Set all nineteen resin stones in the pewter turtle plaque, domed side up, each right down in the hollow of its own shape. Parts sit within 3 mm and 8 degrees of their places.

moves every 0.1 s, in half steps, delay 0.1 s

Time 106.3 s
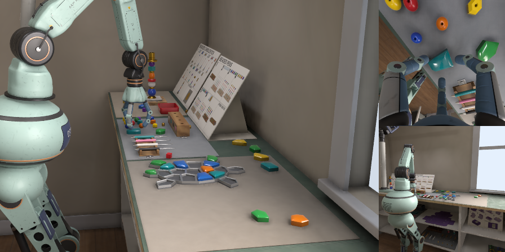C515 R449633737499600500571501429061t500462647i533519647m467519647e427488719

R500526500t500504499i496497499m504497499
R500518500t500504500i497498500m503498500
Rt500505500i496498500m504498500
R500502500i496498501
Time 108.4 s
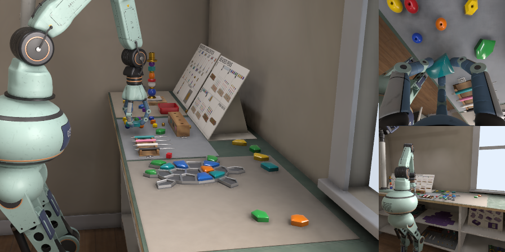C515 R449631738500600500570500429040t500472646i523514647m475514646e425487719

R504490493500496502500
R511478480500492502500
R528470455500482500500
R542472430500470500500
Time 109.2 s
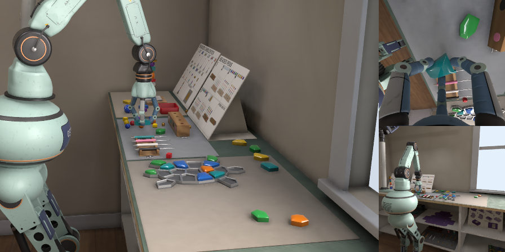C515 R461625717500600501588501452040t500472646i523514647m475514646e427483704

R561500398498454500500
R561500398499456498500
R561502398498456500500
R561502398498456500500
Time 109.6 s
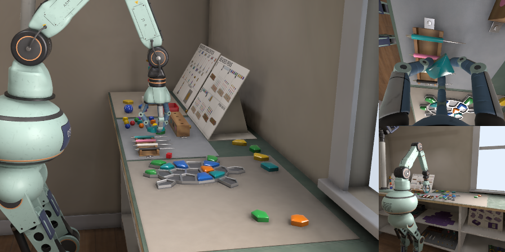C515 R474625695500600501599500484039t500472646i523514647m475514646e433486691

R561500396500454500500
R561500398500454498500
R561500398499454498500
R561502398498456500500
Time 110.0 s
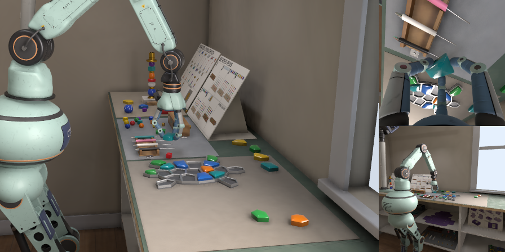C515 R487625672500600501599500517039t500472646i523514647m475514646e438491679

R561506398498456500500
R557514403500458500500
R549526419500466498500
R538536439499474498500
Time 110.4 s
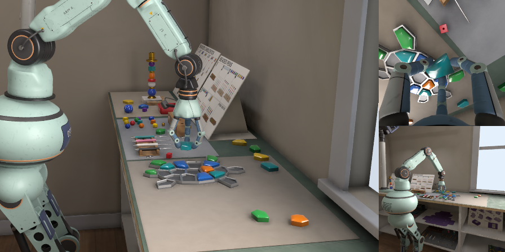C515 R500626650499600500588501548039t500472646i523514647m475514646e443500667

R521530464498484500500
R507516487i492494497m507494498
R500506498
R500502500499500498500
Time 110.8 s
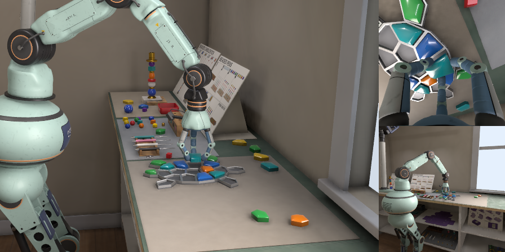C515 R505632641499600500581501559039t500472646i523513647m475514646e447508662

hold
hold
hold
R500502502
R500504502
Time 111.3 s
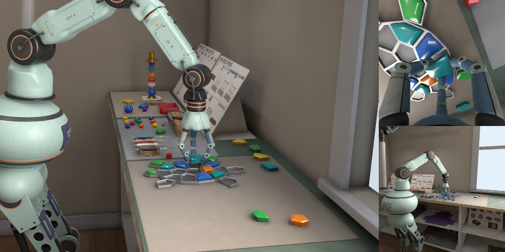C515 R505633641500600500581500559039t500472647i523513647m475513646e447508662

R500506500
R502506500
R500506500
R500504500t500506498i495496498m506496498
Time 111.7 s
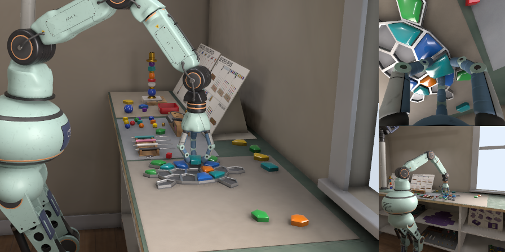C515 R505634641500600500581500559039t500472647i523513647m475513646e448509662

R500502500t500502499i498499499m502499499
R500502500t500499500i501501500m499501500
Rt500497500i503502500m497502500
Rt500496500i503502500m497502500
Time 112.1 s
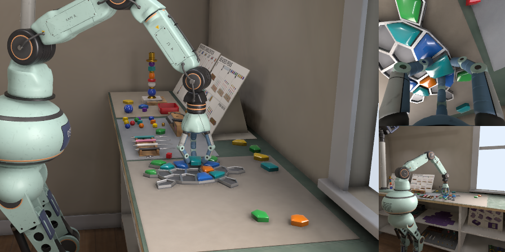C515 R505634641500600500581500559042t500471647i524514647m474514647e448509662

hold
Rm498501500
Rt500497500i501500500
Rt500497501m498501500
hold
Rt500497501m498500500
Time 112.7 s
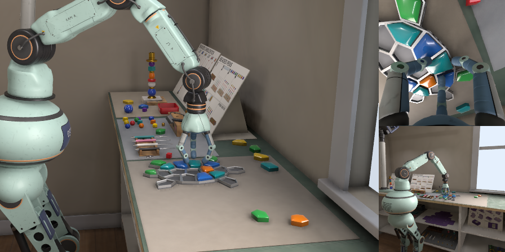C515 R505634641500600500581500559048t500468646i527516647m471516646e448509662

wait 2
R500490502m498501501
R496474509
R488450530t500501500i501501500m501500500
R479436552t500495500i507504500m497503500
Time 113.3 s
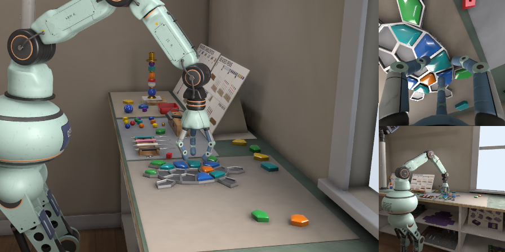C515 R504630643500600500581500559051t500466647i527516647m470516647e447507663

R471446575
R465468590m496503500
R466488588
R469498575
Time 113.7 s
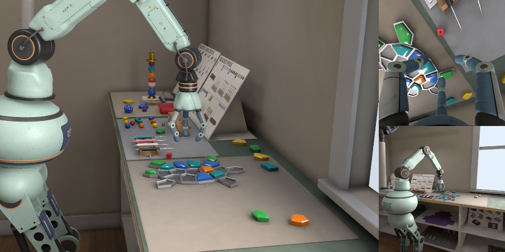C515 R498621660500600499581500559061t500461647i533519647m467519647e441495672

R479500550
R490500524
R496500509
hold
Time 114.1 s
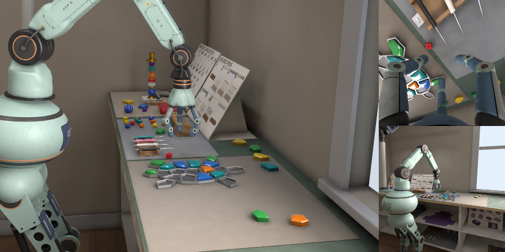C515 R494621669500600499581500559062t500461647i534520647m466519647e438491678

hold
hold
B501502501
B503508504
B506516508
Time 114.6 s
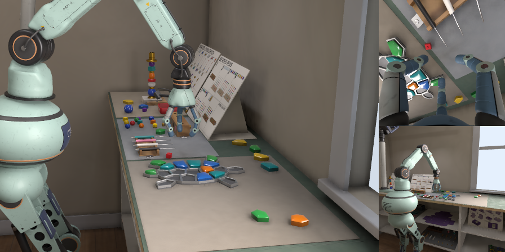C515 R494621670500600500581500559062t500461647i534520647m466519647e438491678

B509524511
B511529514
B511530515
B511529514
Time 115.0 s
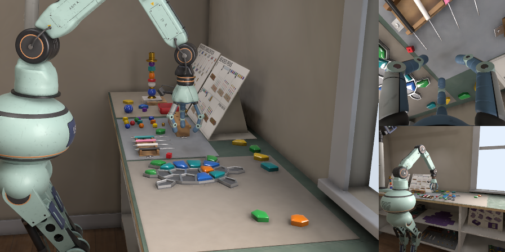C515 R497621686500600500579500562062t500461647i534520647m466519647e441491690

B509525512
B507519509
B504510505
hold
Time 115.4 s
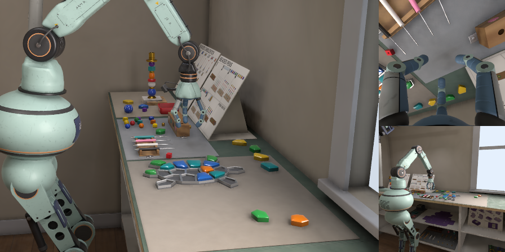C515 R500621701500600499576500564062t500461647i534520647m466519647e443491704

hold
hold
hold
hold
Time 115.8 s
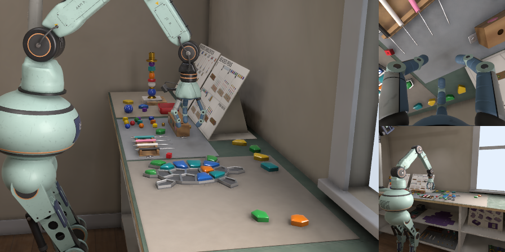C515 R500621700500600500576500564062t500461647i534520647m466519647e444491705

hold
hold
R496500509t500498500i502501500m498501500
R490498522500498500500
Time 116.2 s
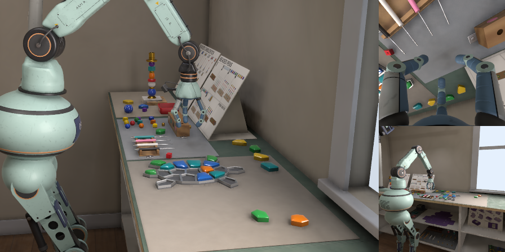C515 R500621700500600500576500564062t500461647i534520647m466519647e444491705

R479498550500492500500
R466500580500490500500
R458500601500488500500
R454500610500486500500
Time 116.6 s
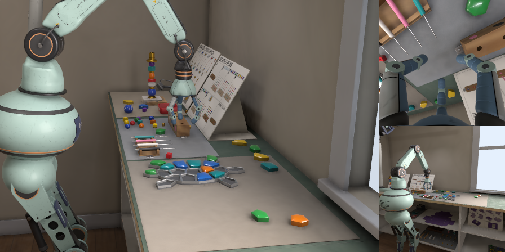C515 R494620713500600500573500569066t500459647i535520647m464520647e441489711

R453500614500486500500
R453498614502486500500
R453500614502486500500
R455500613502486500500
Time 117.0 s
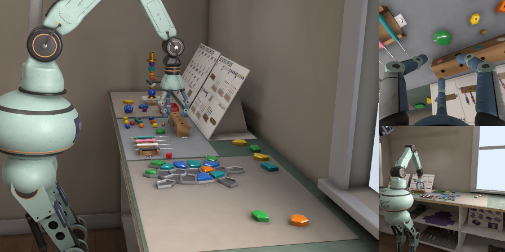C515 R484620738501600499565500576066t500459647i536520647m464520647e437486723

R457500613501486502500
R457500615501486502500
R457500615500486500500
R457500615500486500500
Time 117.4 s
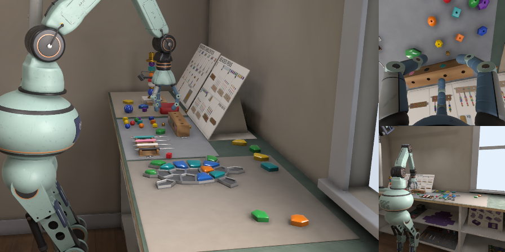C515 R474620764500600499557501582066t500459647i536520647m464520647e432486736

R457500613502484500500
R459500614502486500500
R460500618502486500500
R460502618502486500500
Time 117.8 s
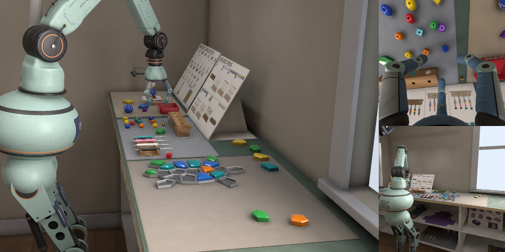C515 R465620789500600499547501588066t500459647i536520647m464520647e427489749

R463502616502486500500
R465504615502486500500
R465514617502484500500
R464522619502486500500
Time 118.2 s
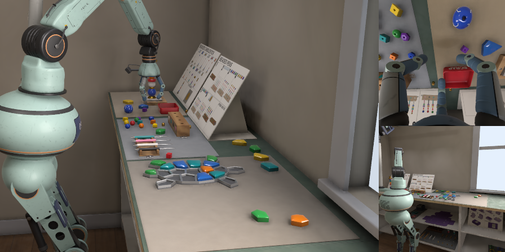C515 R457621814500600499538501593066t500459647i536520647m464520647e422495762

R468528620502486500500
R472532613502486500500
R476532597502488500500
R483528574502492500500
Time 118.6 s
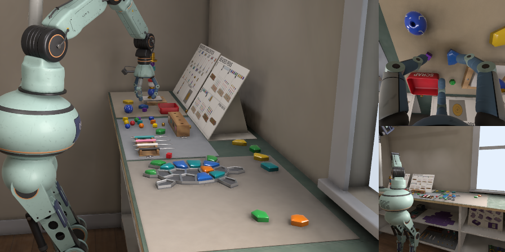C515 R450627839500600499528501596066t500459647i536520647m464520647e418509777

R492518541502496499500
R498508516502498499500
R501502504
hold
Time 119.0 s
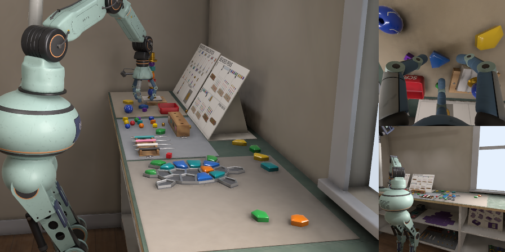C515 R448631847500600500525500597066t500459647i536520647m464520647e417518783

hold
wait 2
R500500498500494500500t500506500i495497500m505498500
R500502498500484500500
R501504494500466500500t500506500
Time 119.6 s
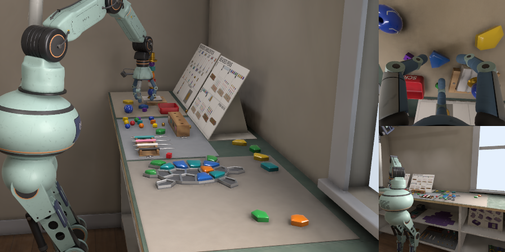C515 R448631847500600500523500597065t500460647i535520647m465520647e417518783

R502506490500448500500t500502499i497499499
R503508488500438500500t500506498i493496498m507496498
R500512490500440502500t500501500i498499500m502499500
R501510494500458500500
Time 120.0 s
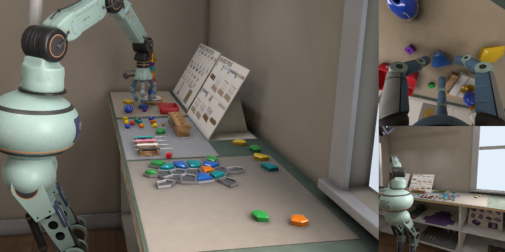C515 R449632845500600500489500599053t500466646i529517646m470518646e417518782

R500508498500478500500
R500516498500490500500t500503499i496497499m504497499
R500528498t500503500i498499500m502499500
R500528500t500504499i496497499m504498499
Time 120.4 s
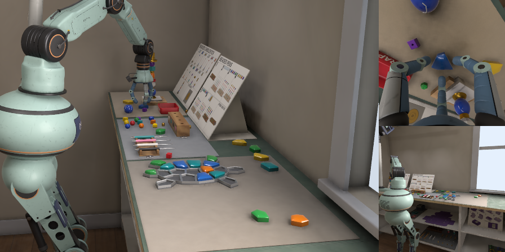C515 R449635844500600500467500594050t500467647i528516647m472517646e418519782

R500518502t500503501i497498501m503498501
R500508500t500509500i496498500m508495500
Rt500504500i496498500m503498500
Rt500505500i495498500m504498500
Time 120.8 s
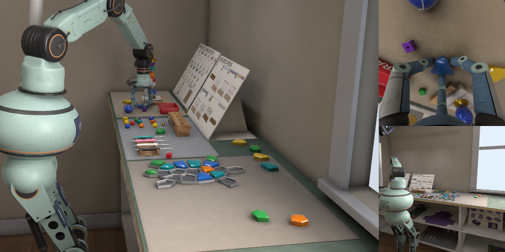C515 R449639845500600500467500594040t500472647i524514647m476514646e418522783

R500502500t500503500i496498500m503498500
Rt500502499i498499499m502499499
Rt500504498i494497497m506496497
Rt500506497i492495496m508495496
Ri493496497
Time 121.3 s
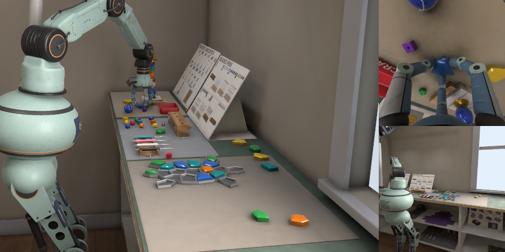C515 R449639844500600500467500595033t500476646i521512646m479512646e418522783

R500494500
R500486500
R500476500
R500470500
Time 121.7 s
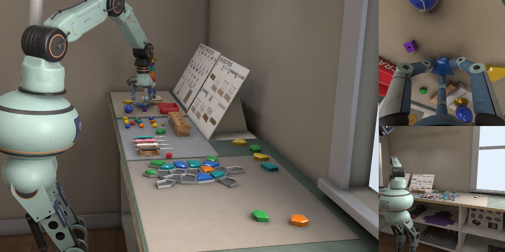C515 R449637844500600500467500595032t500477646i521512646m480512646e418521783

R500472500
R500478500
hold
hold
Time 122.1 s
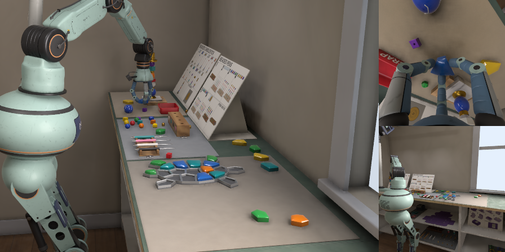C515 R449632844500600500467500595032t500477646i521512646m480512646e418517782

hold
R500486492500504500500
R504474476500508500500
R510468445500518500500
